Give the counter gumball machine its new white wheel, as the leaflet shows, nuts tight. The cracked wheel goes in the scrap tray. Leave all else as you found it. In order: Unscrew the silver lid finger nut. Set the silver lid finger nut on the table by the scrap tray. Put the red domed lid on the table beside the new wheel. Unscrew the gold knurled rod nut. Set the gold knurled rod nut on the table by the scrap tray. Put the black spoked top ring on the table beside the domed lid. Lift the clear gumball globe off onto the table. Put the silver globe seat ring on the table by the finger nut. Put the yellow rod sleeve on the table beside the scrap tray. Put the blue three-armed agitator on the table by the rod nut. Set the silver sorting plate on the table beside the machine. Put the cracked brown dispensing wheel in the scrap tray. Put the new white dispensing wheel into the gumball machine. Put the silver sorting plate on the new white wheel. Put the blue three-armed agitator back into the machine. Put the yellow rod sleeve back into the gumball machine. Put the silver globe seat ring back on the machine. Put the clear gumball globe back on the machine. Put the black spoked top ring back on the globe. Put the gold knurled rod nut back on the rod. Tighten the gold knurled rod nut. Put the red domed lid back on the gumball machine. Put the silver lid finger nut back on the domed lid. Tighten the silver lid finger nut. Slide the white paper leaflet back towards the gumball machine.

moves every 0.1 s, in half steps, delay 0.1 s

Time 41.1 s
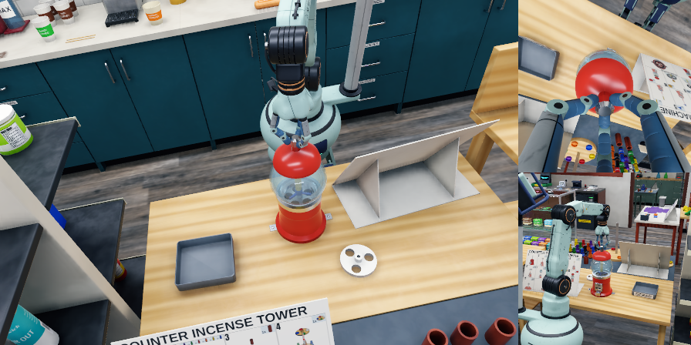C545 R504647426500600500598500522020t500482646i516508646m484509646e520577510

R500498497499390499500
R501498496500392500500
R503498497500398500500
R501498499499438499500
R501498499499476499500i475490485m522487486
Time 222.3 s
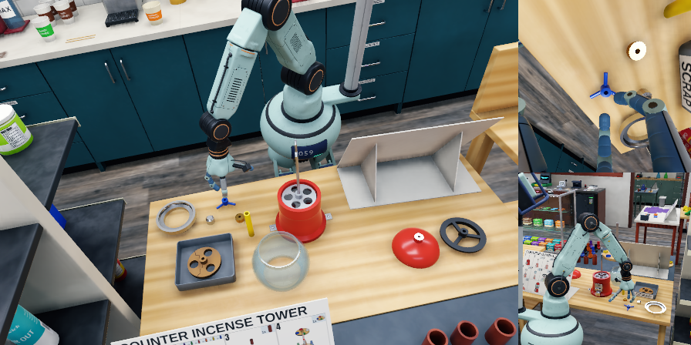C545 R443717453491599492425488435095t500381621i521512646m479512646e493589491

hold
R500500500
hold
hold
R501518501499504499500
R503536500
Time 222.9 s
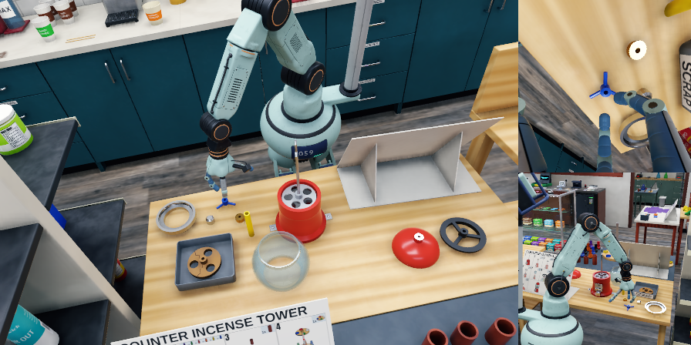C545 R443719454490599492424488436095t500381621i521512646m479512646e493589491

R501542499500504500500
R501538499500504500500
R500532500
R500526500
R500516500
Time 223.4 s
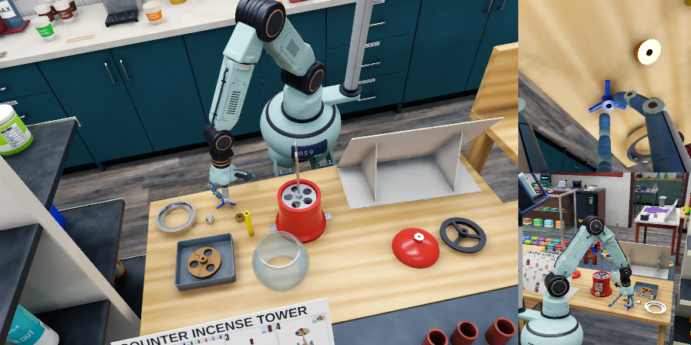C545 R443728453491599492422488438095t500381621i521512646m479512646e488594486

hold
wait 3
Ri497499501m503498501
hold
Ri497498501
Ri497498501m503498501
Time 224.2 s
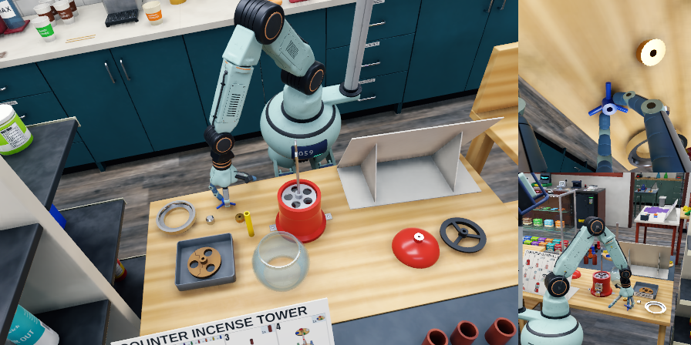C545 R443729453491599492422488438093t500381621i519511647m481511647e488594485

Ri497498500m503498500
Ri496498500m504498500
Ri495497499m505498499
Ri494498499m506498499
Ri494498498
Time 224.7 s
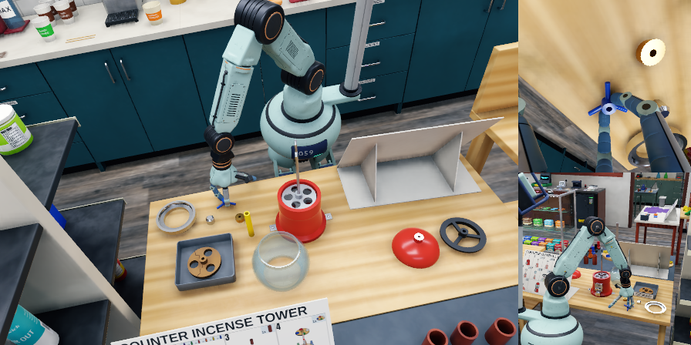C545 R443729453491599492422488438088t500381621i517508648m483509648e488594485

Ri494499498m506499498
hold
hold
R500480500
R501456499
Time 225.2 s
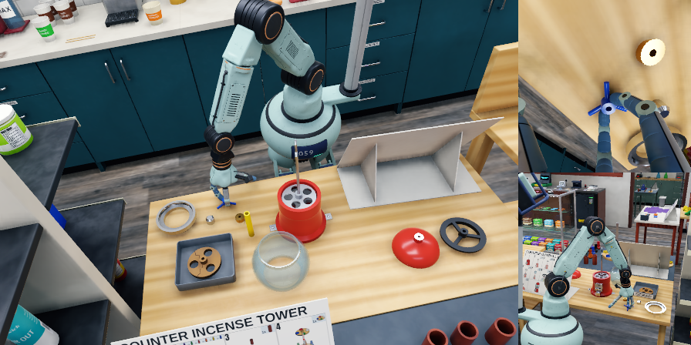C545 R443729453491599492422488438088t500382621i516508648m484508648e488594485

R507436498
R513424495
R522414491
R531408488
R538402483
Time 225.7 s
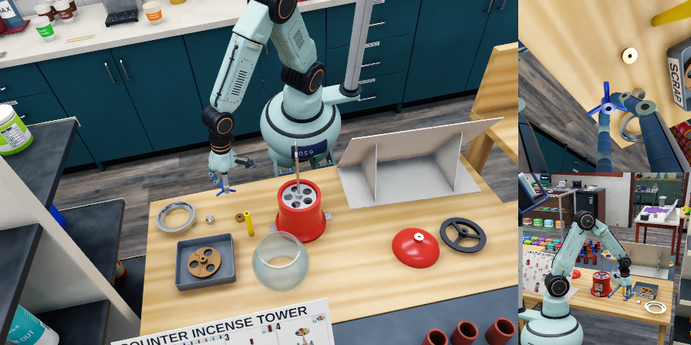C545 R448706451490599492422487438088t500381621i516508648m484508648e501584497

R539404482
R542406482
R543408480
R546410480
R549410477
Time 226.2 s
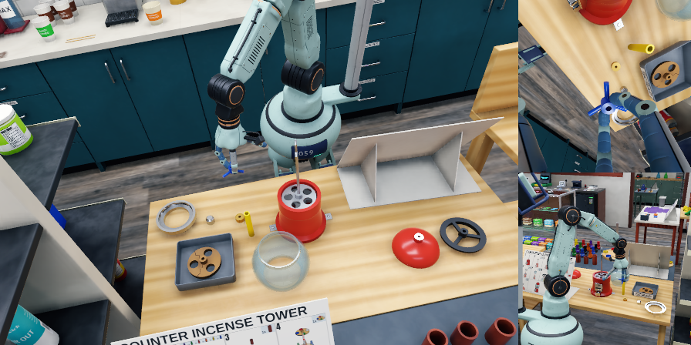C545 R460681447490599492422487438088t500381621i516508648m484508648e515577510

R552412477
R553416476
R557416474
R559420476
R563424474
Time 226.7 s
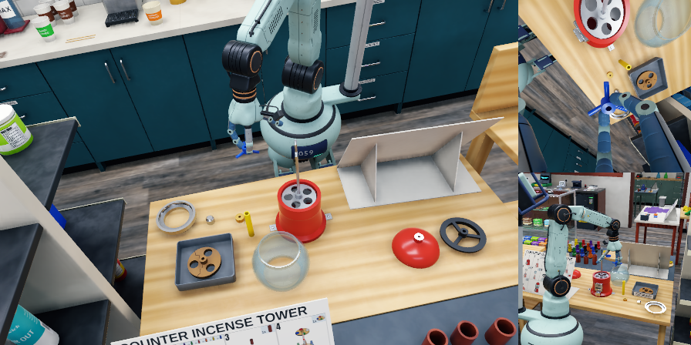C545 R475657440490599492422487438088t500381621i516508648m484509648e521575519

R567428470
R573434467
R577440468
R582452465
R582468465
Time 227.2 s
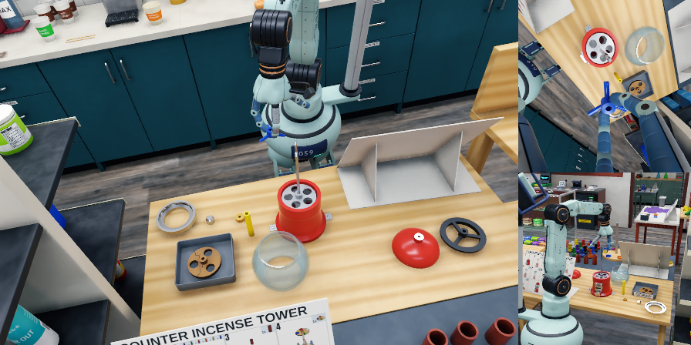C545 R493641433490599492422487438088t500381621i516508648m484509648e522574521

R570490470
R547504479
R524506489
R508504497500500500500
hold
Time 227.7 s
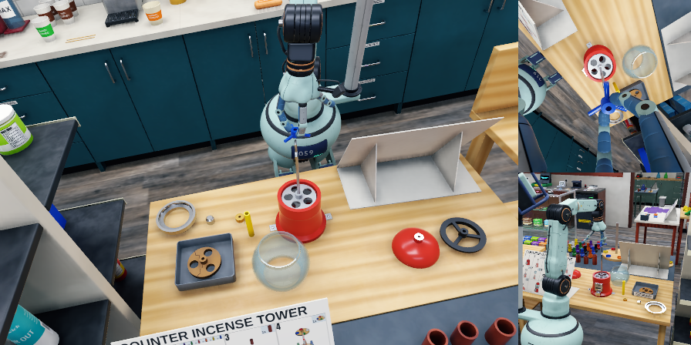C545 R506639427490599492422488438088t500381621i516508648m484509648e521575518

hold
hold
R497508497500500494500
R493516496501500490500
R494520497
R499520499
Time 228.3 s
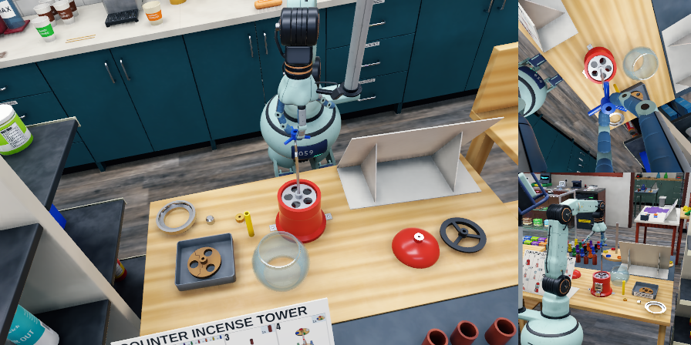C545 R506641427494600492422491438088t500381621i516508648m484509648e521575517

R500518500
R500518500
R500512500501500499500
hold
hold
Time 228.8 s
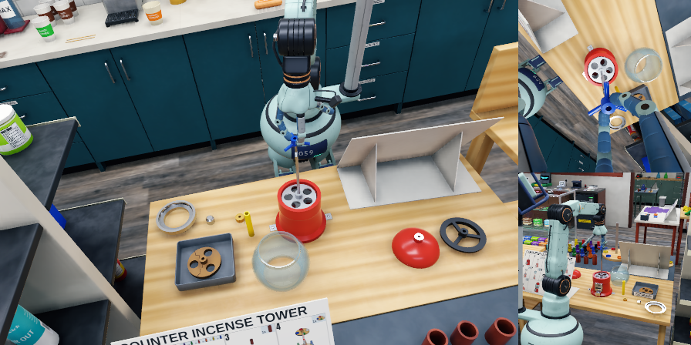C545 R506646427495600493422492438088t500381621i516508648m484509648e521575516

R500522500
R500544500
R500556500499498501500
R501554501496500504500
R502546504489500514500
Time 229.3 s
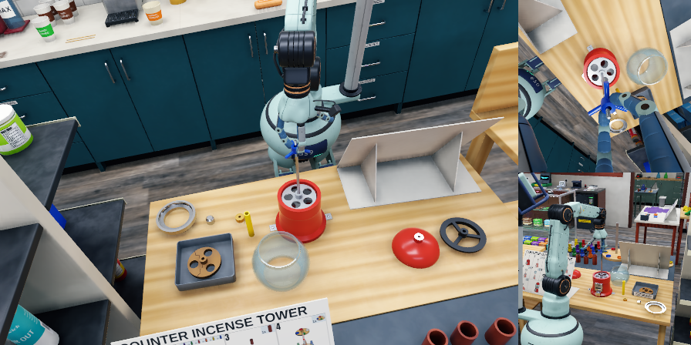C545 R505653426495600493422492438087t500381621i516508648m484508648e521576515

R503540503484500523500
R503536503481500529500
R503536503480500530500
R503536503482500525500
R503542503486500517500
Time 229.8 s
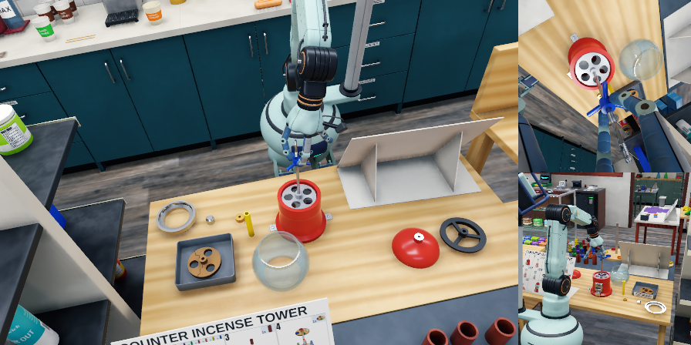C545 R506665427472594478427465442087t500381621i517507648m484508648e521574521

R501564501490500510500
R500584500
R500590500500500500500
R500586500
R501562501
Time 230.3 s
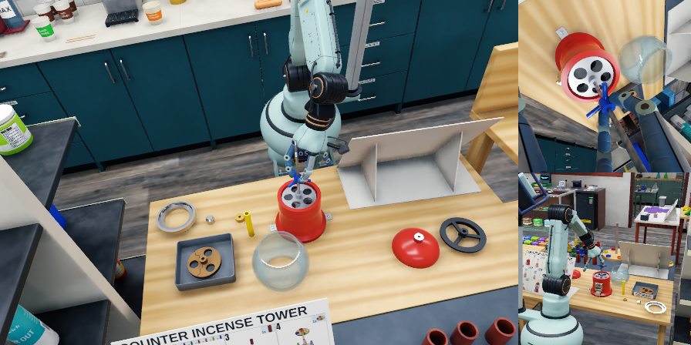C545 R506683427467590473429457444087t500381621i517507648m484508648e521576514

R501538501
R500524500
R499518501
R499510501
R500504500
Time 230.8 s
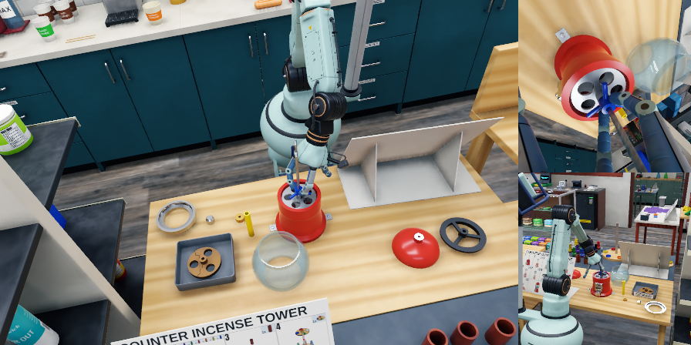C545 R506694427467590473429457444087t500381621i516508648m484508648e522578507

hold
hold
Rt500499499i504502500m497502500
Ri503501499
Ri503501500
Rt500501501i503502500m497502500
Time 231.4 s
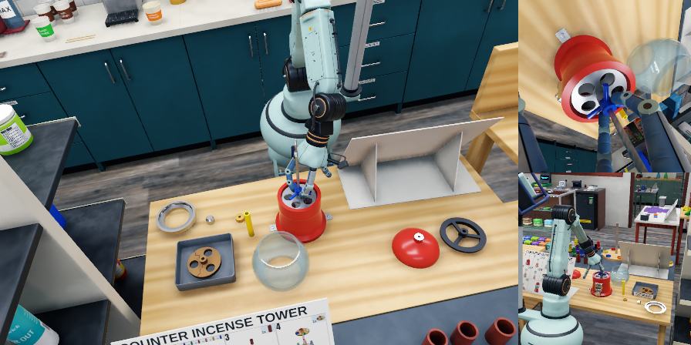C545 R506694427467590473429457444092t500381620i519509648m481510648e522578506

Rt500501501m498502499
Ri502502499m498502499
Rt500499499i501502499
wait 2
Rt500500501
hold
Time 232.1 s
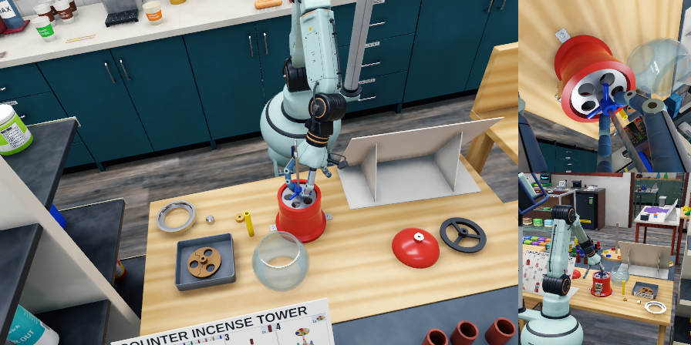C545 R506694427467590473429457444096t500381620i521512647m479512647e522578506

hold
R506478505501500499500t500534523i509506500m491505500
R514458511t500547524
R530452526501500499500t500540517
R543460536t500530504m497502499
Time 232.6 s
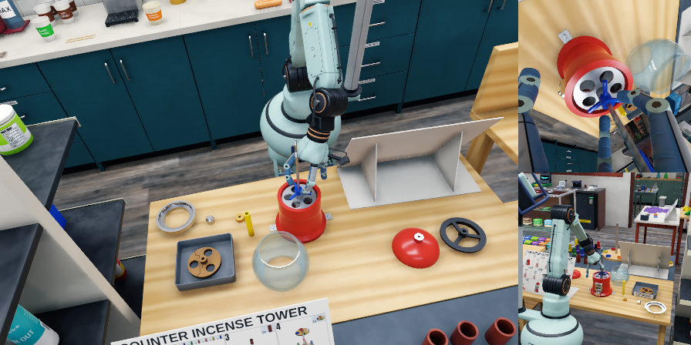C545 R508689429468591474429458443081t500420645i529517647m472516647e522576513

R541472536501500499500t500522501
R524484530t500519500
R495494537504500496500t500515500
R466500551507500493500t500512500
R438504560510500490500t500512500
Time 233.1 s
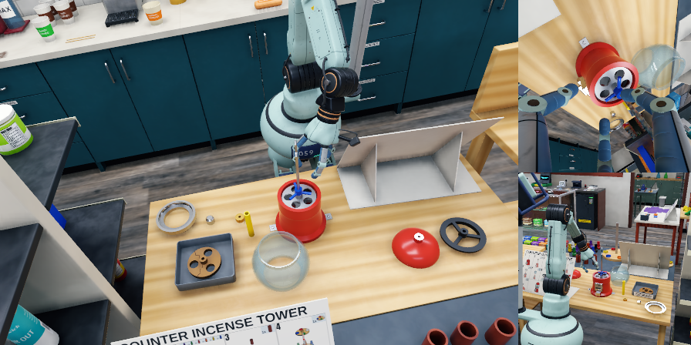C545 R514683438469592475428460443063t500451647i530518647m470517646e520574522

R420506565510500487500t500501500i498499499m501499500
R408510556510502487500t500503499i493496498m506497499
R402512542511502488500i499499500m501500500
R400516516511500488500t500508499i495497499m505497499
R396518490511500488500t500504501i504502501m497502501
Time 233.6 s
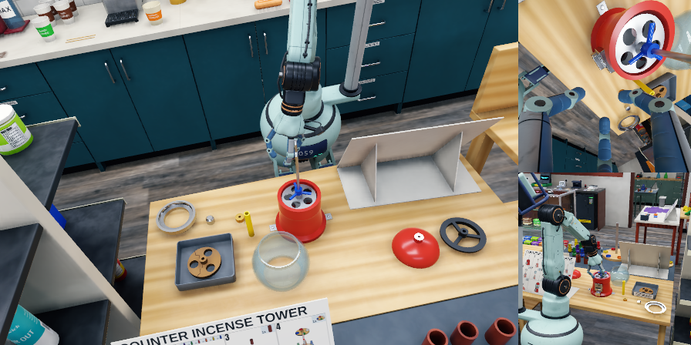C545 R491686453481597483424475440052t500461646i527516646m473516646e524574528

R405520460512500490500t500501500i501501500m499500500
R420520433512500490500t500500501i504502501m496502501
R437520413511500488500t500501500
R450520401510500490500
R464518398510500490500
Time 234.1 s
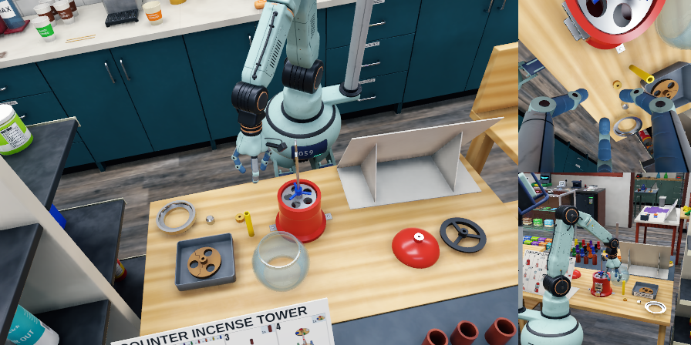C545 R469691438493600494422490438053t500465647i529517647m470517647e511581500

R476516400507500490500
R485514417505500491500
R493512441504500493500
R498506470
R500502492
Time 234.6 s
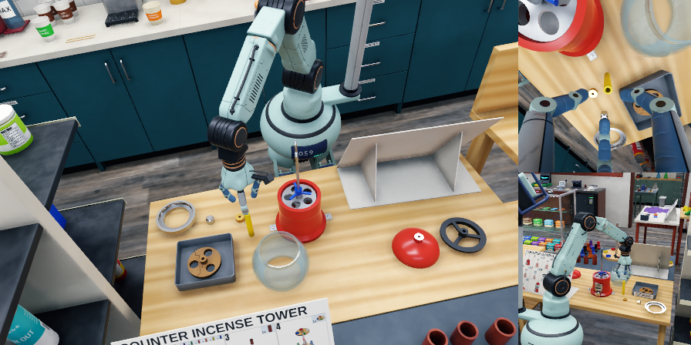C545 R464695417501600501422501438054t500465647i530517647m470517647e502592483

hold
hold
hold
R501520501t500505500i495497500m505497500
R501540501
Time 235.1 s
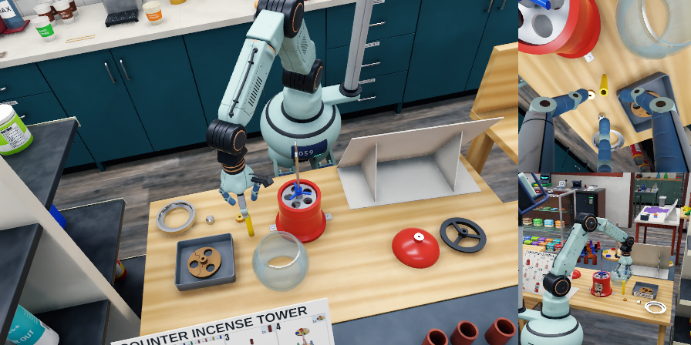C545 R464695417501600500422500438053t500465647i530517647m470517647e502592483

R500544500500500503500t500505500m505497500
R500540500i497498499m504498499
R501536501t500506498i492495497m508496497
R501528501t500501500i499500500m501500500
R500516500i502501501m498501501
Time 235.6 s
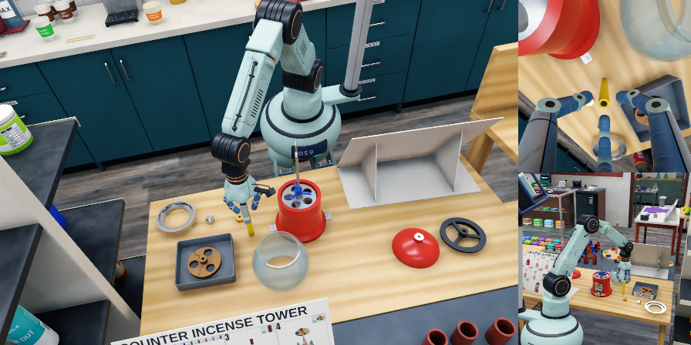C545 R465705417499600500422500438037t500472646i523513646m478513646e500595480

hold
hold
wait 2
Rt500505500i496498500m504497500
hold
Rt500505500i495498500m505497500
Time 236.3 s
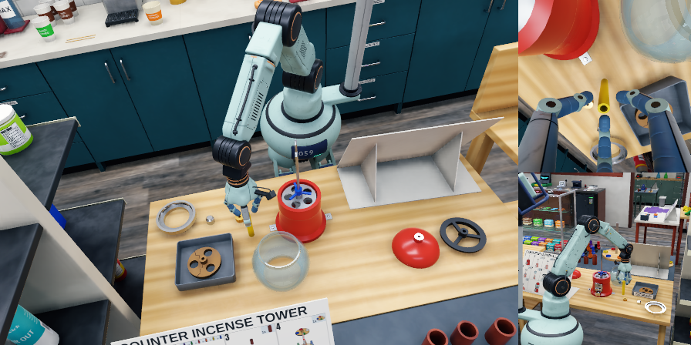C545 R465707417499600500422500438038t500473646i524514647m477513647e500595479

Rt500505500i496498500m505498500
Rt500505500i496497500m505498500
Rt500505500i496497500m505497500
Rt500505500i495497500m505497500
Rt500505500i495498500m505497500
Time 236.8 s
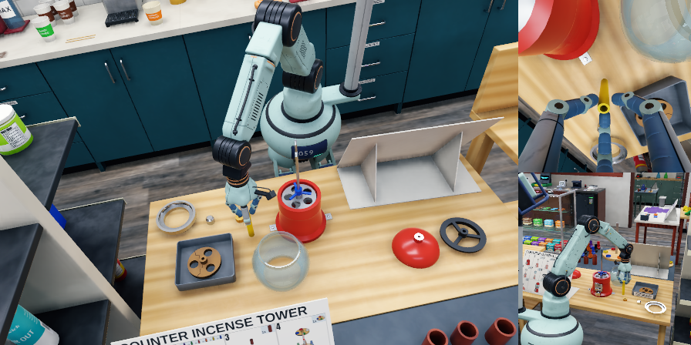C545 R465707417499600500422500438020t500483646i517509647m485509647e500595479

Rt500505500i495497500m505497500
Rt500499500i495497500m501499500
Rt500504498i494496497m507496496
Rt500512494i486492491m516491490
Rt500515492i484491488m518490488
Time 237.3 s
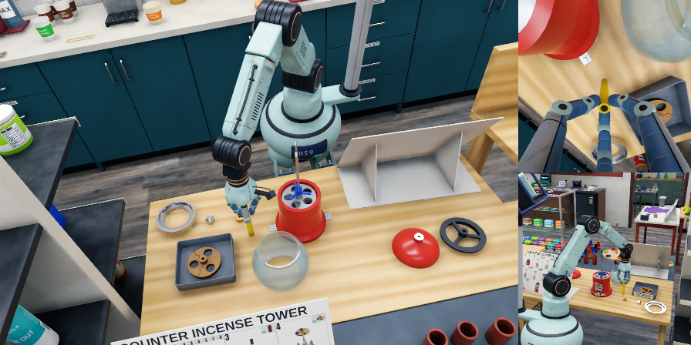C545 R465707417499600500422500438014t500484647i513507648m487507647e500595479

Ri484491490m516490490
Ri485491491
hold
R500488500
R500466500
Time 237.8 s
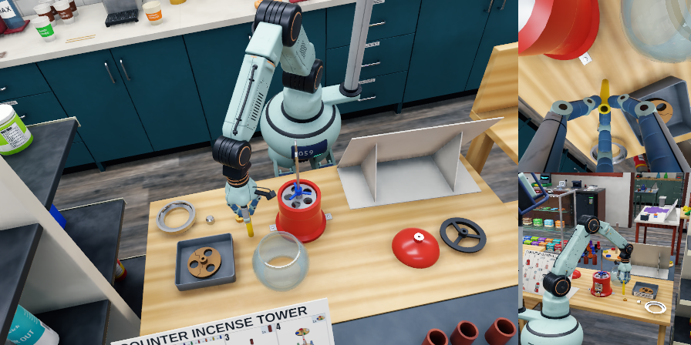C545 R465707417499600500422500438011t500486646i512507646m489507646e500595479

R501440501
R503418500
R507402501
R514396502t500515492i483489489m517487488
R520394505t500517491i481488487m519486486
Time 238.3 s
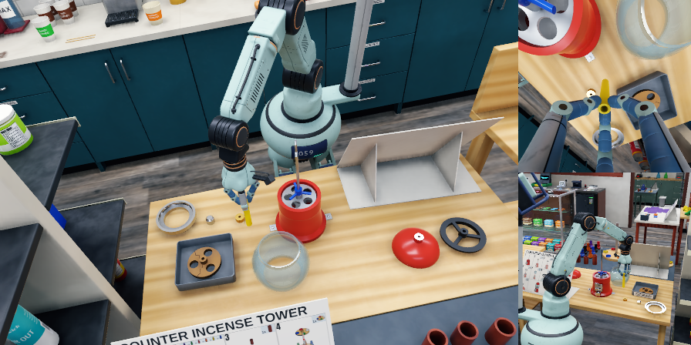C545 R466687417499600500422499438011t500486646i512507646m489507646e505588488

R526396505t500519489i479486485m521485484
R528398505
R533400506
R536400506m521485485
R538400509
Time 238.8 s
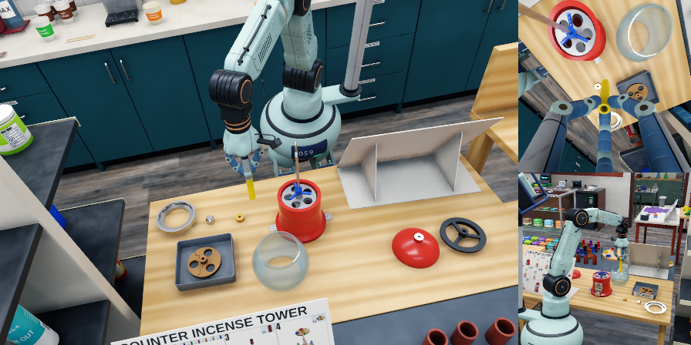C545 R474659419499600500422499438011t500486646i511507646m489507646e511582497

R543402510
R548406510
R554408510
R558410511
R564416514
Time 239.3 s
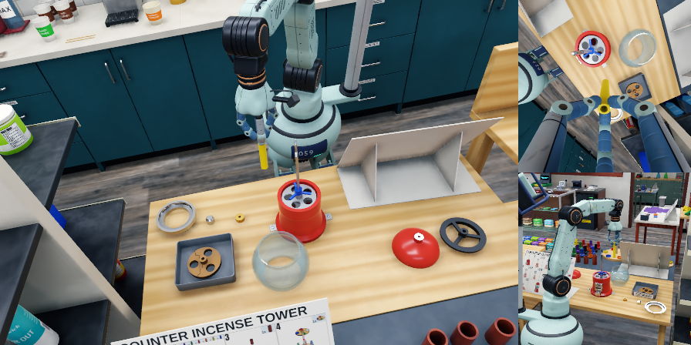C545 R485635421499600500422499438011t500486646i511507646m489507646e515580503

R571426515
R567446514
R556472511i480486485m520484485
R537490507
hold
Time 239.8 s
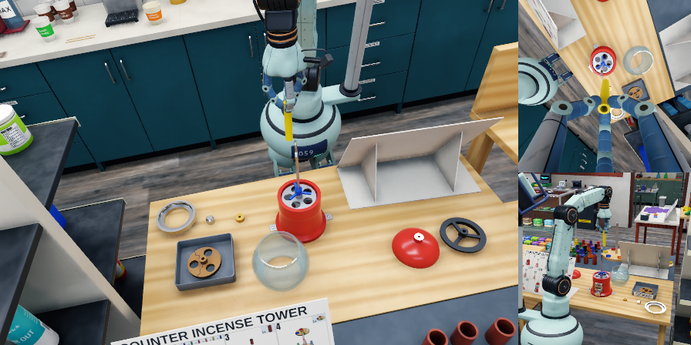C545 R502618425499600500422499438011t500486646i511507646m489507646e519578507

hold
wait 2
Ri481486486
hold
hold
R501512499504498498500
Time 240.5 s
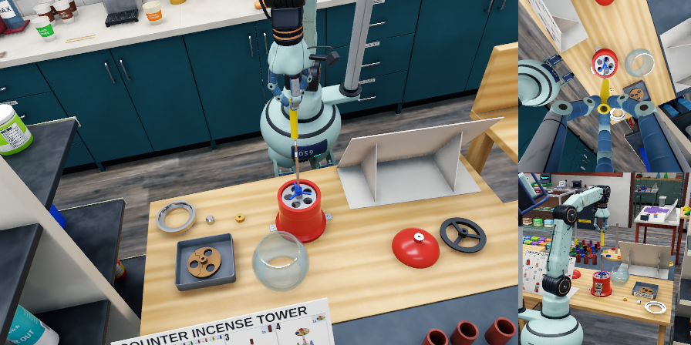C545 R504618425500600500422500438011t500486646i511507646m489506646e519578508

R500524497508498497500
R500528497
R500524500
R500514503
hold
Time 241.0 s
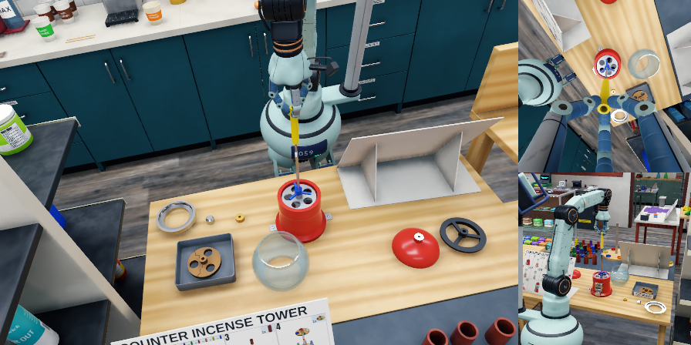C545 R504624425501600504422503437011t500486646i511506646m489506646e519578507

hold
Rt500520489i481485487m519484486
R500504500
R500528500
R500556500
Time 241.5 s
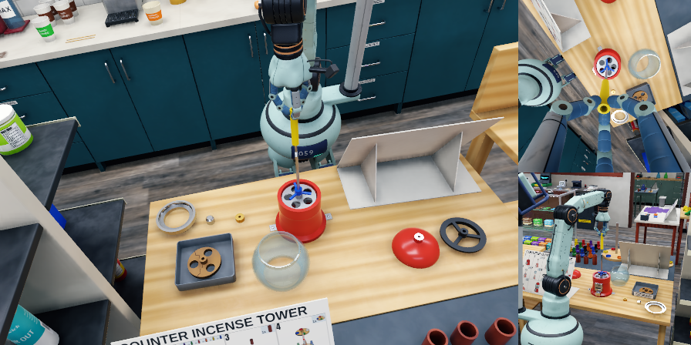C545 R504627425501600504422503437011t500486646i511506646m489506646e519578507

R500580500
R500596500
R500604500
R501600501
R501592501
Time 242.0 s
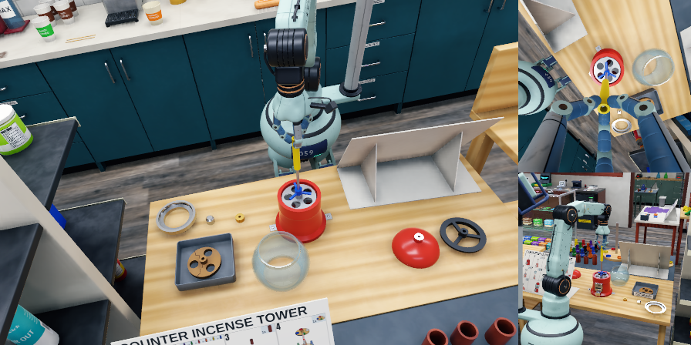C545 R504649425501600504422503437011t500486646i511506646m489506646e519578508

R500582500
R500558500
R500536500
R500522500
R500518500
